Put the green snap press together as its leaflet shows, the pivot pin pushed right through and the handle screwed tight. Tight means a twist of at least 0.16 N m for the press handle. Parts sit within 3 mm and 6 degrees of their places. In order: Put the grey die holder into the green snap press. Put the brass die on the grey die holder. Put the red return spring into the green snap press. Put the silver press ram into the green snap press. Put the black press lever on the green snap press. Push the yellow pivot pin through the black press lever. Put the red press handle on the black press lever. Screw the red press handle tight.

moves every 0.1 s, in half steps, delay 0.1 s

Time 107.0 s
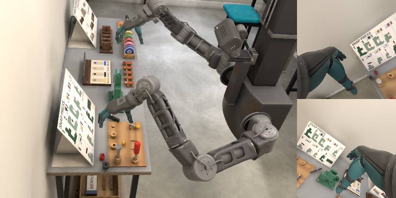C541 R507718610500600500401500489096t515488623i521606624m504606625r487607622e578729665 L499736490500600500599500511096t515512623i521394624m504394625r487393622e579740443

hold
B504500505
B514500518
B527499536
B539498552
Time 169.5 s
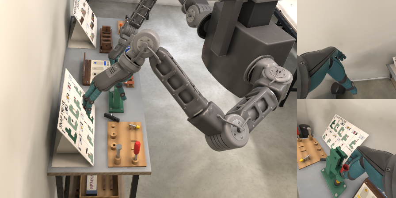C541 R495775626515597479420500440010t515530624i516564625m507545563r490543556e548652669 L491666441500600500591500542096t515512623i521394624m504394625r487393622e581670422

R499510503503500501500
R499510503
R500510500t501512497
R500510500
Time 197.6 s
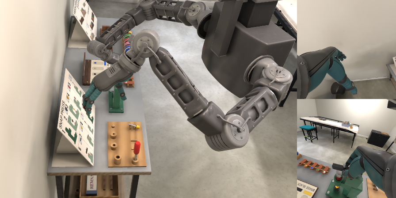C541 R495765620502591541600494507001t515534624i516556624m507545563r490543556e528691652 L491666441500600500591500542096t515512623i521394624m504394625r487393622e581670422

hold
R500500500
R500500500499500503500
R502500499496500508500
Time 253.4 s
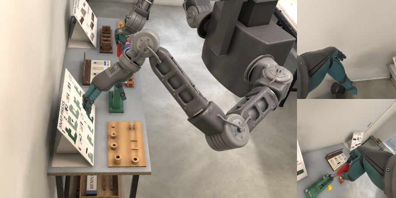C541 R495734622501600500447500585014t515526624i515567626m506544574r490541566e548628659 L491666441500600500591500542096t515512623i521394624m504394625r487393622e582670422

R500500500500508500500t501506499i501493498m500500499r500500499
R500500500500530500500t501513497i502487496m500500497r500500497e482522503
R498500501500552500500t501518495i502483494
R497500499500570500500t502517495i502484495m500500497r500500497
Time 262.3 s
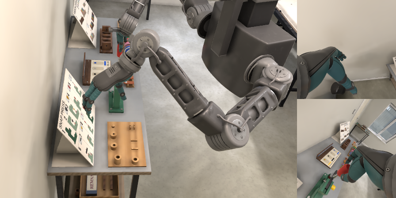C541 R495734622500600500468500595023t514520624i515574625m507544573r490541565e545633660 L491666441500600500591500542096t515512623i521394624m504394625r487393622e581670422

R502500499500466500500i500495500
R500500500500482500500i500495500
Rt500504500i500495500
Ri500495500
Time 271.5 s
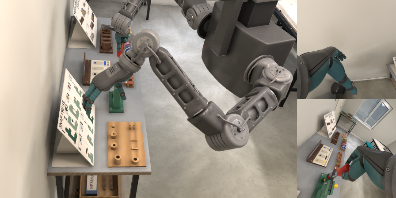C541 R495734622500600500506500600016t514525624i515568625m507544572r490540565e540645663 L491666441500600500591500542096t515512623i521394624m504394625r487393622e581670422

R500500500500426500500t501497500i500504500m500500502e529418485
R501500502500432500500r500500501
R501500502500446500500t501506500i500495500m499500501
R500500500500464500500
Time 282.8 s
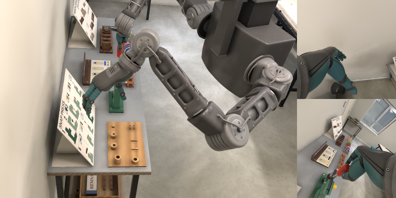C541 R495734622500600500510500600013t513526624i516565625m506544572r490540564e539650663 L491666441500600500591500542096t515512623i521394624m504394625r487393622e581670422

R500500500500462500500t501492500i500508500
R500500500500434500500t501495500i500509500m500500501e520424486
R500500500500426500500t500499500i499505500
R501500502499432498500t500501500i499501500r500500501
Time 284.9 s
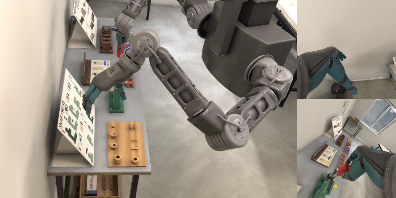C541 R495734622500600500509500600013t514526624i516565625m506544569r490540561e540650663 L491666441500600500591500542096t515512623i521394624m504394625r487393622e582670422

R500500500500462500500t501494500i500507500m500500501
R500500500500434500500t501493500i500508500m500500502r500500502
R501500502500426500500t501497500i499504500m500500502r500500503e529412482
R501500502500432500500m500500503
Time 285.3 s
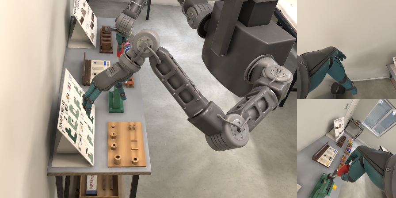C541 R495735622500600500480500598023t515520624i516573625m506544571r490540564e543638661 L491666441500600500591500542096t515512623i521394624m504394625r487393622e582670422

R501498502500446500500t500506500i499496500r500500502
R502498499500464500500i500496500m500500502
R500500500500482500500i500496500
R500500500498494501500t500503500i500496500
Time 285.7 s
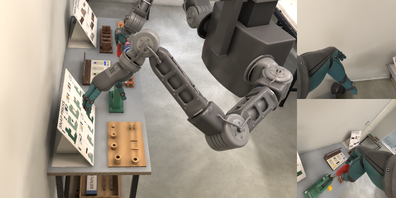C541 R495735622500600501448500585017t515525624i515571625m506543574r490540566e547629660 L491666441500600500591500542096t515512623i521394624m504394625r487393622e581670422

Rt500498500i500496500
R500500500500500500500i500496500
Ri500495500
Ri500495500
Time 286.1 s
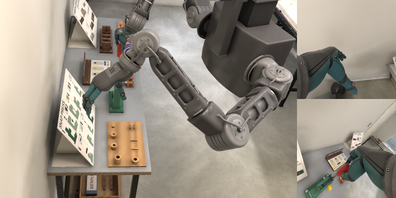C541 R495734622500600500447500585016t515524624i515567625m506543574r490540566e548629660 L491666441500600500591500542096t515512623i521394624m504394625r487393622e581670422

Ri500499500
Rt500505500i500496499m500500499r500500499
R500500500500504500500t501511498i501491497m500500497r500500497
R500500500500524500500t501517496i502484495
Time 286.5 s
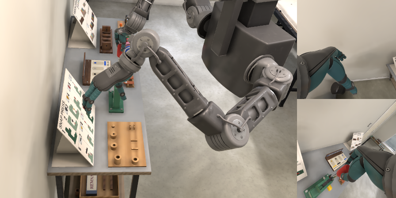C541 R495734622500600500447500585015t515524624i515564625m506544574r490540566e548629660 L491666441500600500591500542096t515512623i521394624m504394625r487393622e581670422

R500500500500548500500i503484495m500500497r500500497
R499500498500568500500t502517496i503483495m500500497r500500497e465568512
R499500498500578500500t502512497i502488496r500500498
R501500497500574500500t501504499i500496499m500500501r500500501
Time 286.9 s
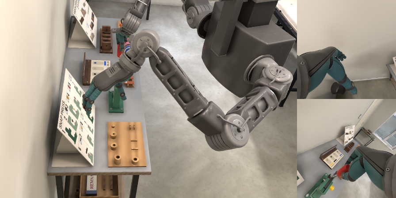C541 R495734622500600500482500598012t513526624i516563625m506544570r490540562e541642662 L491666441500600500591500542096t515512623i521394624m504394625r487393622e581670422

R502500499499558498500t501499500i499501500e480564506
R500502500499514498500t501497500i499503500
R500502500500468500500t501495500i500505500
R500500500500438500500t501492500i500510500m500500502r500500502e518426487
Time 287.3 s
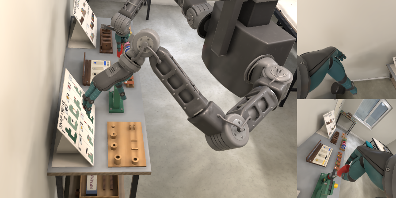C541 R495735622501600500508500600016t514524624i515566625m506544571r490540563e540646663 L491666441500600500591500542096t515512623i521394624m504394625r487393622e582670422

R500500500500426500500t501497500
R501498502500430500500t501500500i500504500r500500502
R503498501500440500500t501506500i500495500m500500502r500500502
R500498500500460500500i500495500
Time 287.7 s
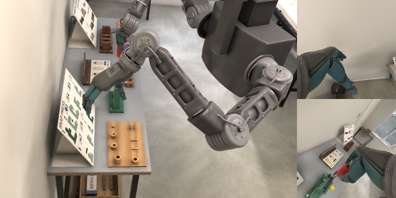C541 R495735622501600500465500594025t515520624i515575625m506544573r490540565e544634661 L491666441500600500591500542096t515512623i521394624m504394625r487393622e582670422

R500500500500480500500t500505500i500495500
R500500500498492501500i500495500
Rt500503500i500495500
Rt500503500i500495500
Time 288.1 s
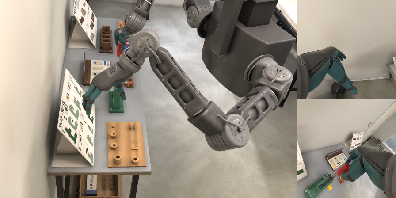C541 R495735622501600500447500585016t515525624i515569626m507544574r490540566e548629659 L491666441500600500591500542096t515512623i521394624m504394625r487393622e582670422

Rt500499500i500494500
R500500500500504500500t500503499i500495498m500500499r500500499
R500502500500524500500t500510498i501489497m500500497r500500497e484522501
R499502498500548500500t501518495i502485494
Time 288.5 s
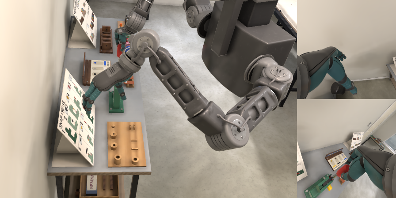C541 R495735622500600500453500588014t514525624i515564625m507544574r490540565e547630660 L491666441500600500591500542096t515512623i521394624m504394625r487393622e582670422

R499500498500568500500t502518495m500500497r500500497
R500500500500578500500t503513497i502489497
R500500500500574500500t501504499i501496499m500500501r500500501e472582512
R500500500500558500500t500498500i500501500
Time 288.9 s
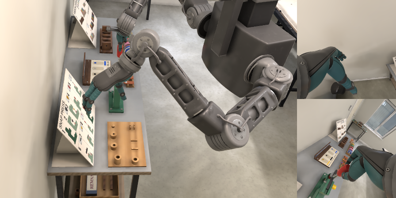C541 R495735622500600500502500600013t514527624i515565625m507544571r490540563e540646663 L491666441500600500591500542096t515512623i521394624m504394625r487393622e581670422

R500500500500514500500t500496500i500503500
R500500500500468500500t500494500i499505500
R500500500502438499500t501493500i500509500m500500501r500500501
R500500500500426500500t501498500i500506500
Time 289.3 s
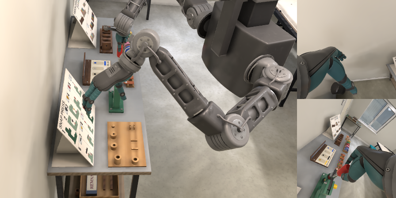C541 R495735622500600500490500600021t514521624i515570625m507544573r490540564e541642662 L491666441500600500591500542096t515512623i521394624m504394625r487393622e582670422

R502500499500430500500i500503500r500500501e530420484
R503498501500442500500t501506501i500496500m499500501r500500501
R500500500500462500500
R500500500500478500500i500496500
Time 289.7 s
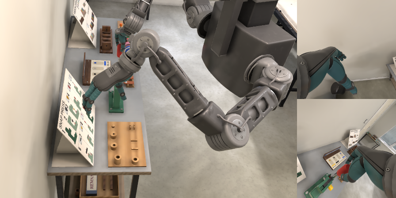C541 R495735622500600500452500588020t515523624i515572625m506544574r490540565e546631660 L491666441500600500591500542096t515512623i521394624m504394625r487393622e582670422

R500500500t500505500i500495500
Rt500505500
Rt500506500i500495500
Rt500501500i500499500
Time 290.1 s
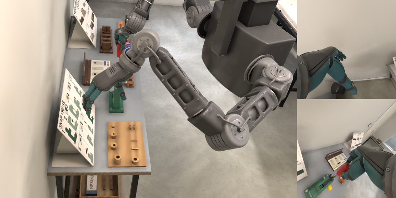C541 R495735622500600500447500585013t515528625i515568626m506544574r490540566e547629659 L491666441500600500591500542096t515512623i521394624m504394625r487393622e582670422

R500500500500504500500t500507498i500493498m500500499
R500500500500524500500t501513496i502487496m500500497r500500497
R500500500500548500500t501518494i502483495
R500500500499568503500m500500497r500500497
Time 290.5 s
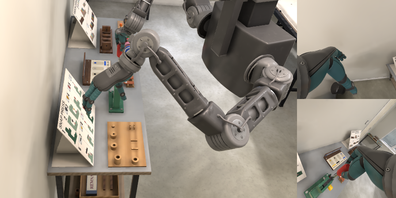C541 R495735622500600500462500593011t514529624i516566625m506544572r490540564e545634661 L491666441500600500591500542096t515512623i521394624m504394625r487393622e582670422

R500500500501578502500t502513496i501488496e467582516
R500500500500574500500t501504499i501496499m500500501r500500501
R500500500499558498500t500498500i500501500
R500498500500514500500t500497500i500503500
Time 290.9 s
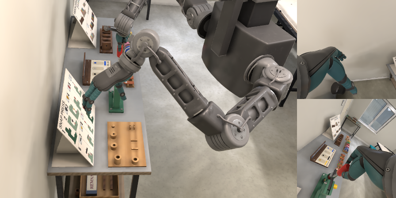C541 R495735622500600500512500599013t514528624i516567625m506544571r490540563e540650663 L491666441500600500591500542096t515512623i521394624m504394625r487393622e581670422

R500500500500468500500t501495500i500505500
R498500501500438500500t502491500i500509500m500500501r500500501
R501500502502426499500t501495500i500505500m500500502r500500502
R501498502502430499500i499501500e529420482
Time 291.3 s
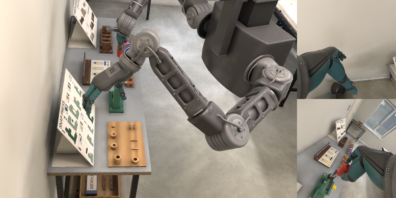C541 R495735622500600500477500597024t515520624i516574625m506544573r490540565e543639662 L491666441500600500591500542096t515512623i521394624m504394625r487393622e581670422

R502500499500440500500t500506500i499496500
R500500500500460500500m500500501
R500500500500480500500i500496500
R500498500498492501500t500504500i500495500
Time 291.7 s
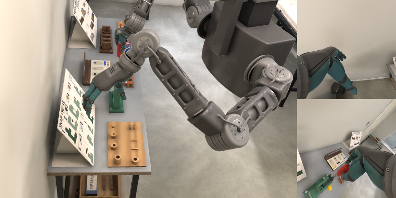C541 R495735622500600501448500585017t515525624i515571625m506543574r490540566e547629660 L491666441500600500591500542096t515512623i521394624m504394625r487393622e581670422

Rt500504500
R500500500500500500500t500501500i500495500
Rt500498500i500495500
Rt500504499i500497499
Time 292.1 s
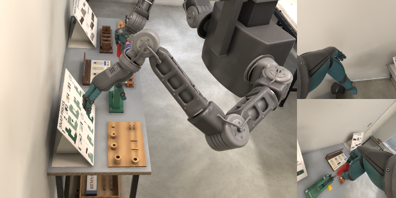C541 R495735622500600500447500585014t515526625i515567626m506543574r490540566e548629659 L491666441500600500591500542096t515512623i521394624m504394625r487393622e581670422

R501500502500504500500t501512497i501492497m500500498r500500498
R500500500500524500500t501515496i501490497m500500497r500500497
R500500500500548500500t501513497
R499500498500568500500m500500497r500500497e466570514
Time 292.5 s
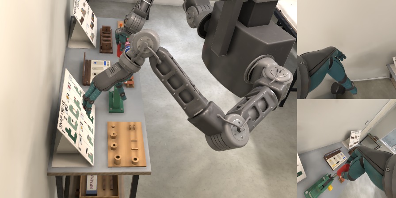C541 R495735622500600500462500593012t514528624i515566625m506544572r490540563e545634661 L491666441500600500591500542096t515512623i521394624m504394625r487393622e581670422

R499500498500578500500t501509498i501492498
R499500498500574500500t501503499i501497499m500500501r500500501
R500500500502558499500t500499500i500501500e478566508
R500500500502514499500t501496500i500503500
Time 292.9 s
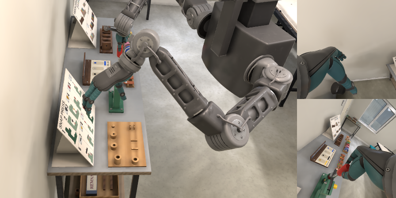C541 R495735622500600501512499599013t514528624i515567625m506543571r490540563e539650663 L491666441500600500591500542096t515512623i521394624m504394625r487393622e581670422

R500500500500468500500t501495500i500505500
R500500500500438500500t501492500i500507500m500500501r500500501
R501500502500426500500t501496500i500503500m500500502r500500502e527414483
R501500502499430498500t500498500
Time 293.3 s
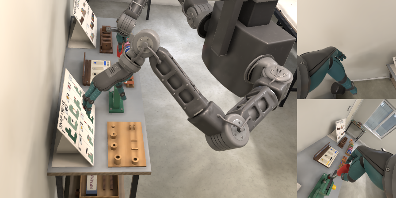C541 R495735622500600501477499597023t515521624i515574625m506543573r490540564e542638661 L491666441500600500591500542096t515512623i521394624m504394625r487393622e582670422

R501498502499442498500t500505500i500496500r500500502
R500498500500460500500m500500501
R500500500500478500500i500496500
Rt500503500i500496500
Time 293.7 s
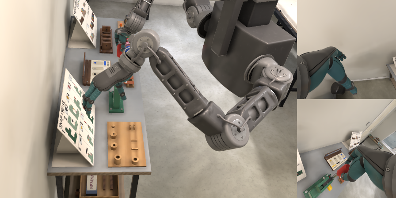C541 R495735622500600501448500585017t515525624i515570625m506543574r490540566e547629659 L491666441500600500591500542096t515512623i521394624m504394625r487393622e582670422

Rt500503500i500496500
Ri500496500
Rt500498500i500496500
R500500500500504500500t500501500i500499500
R500500500500524500500t500507498i500494498m500500499r500500499
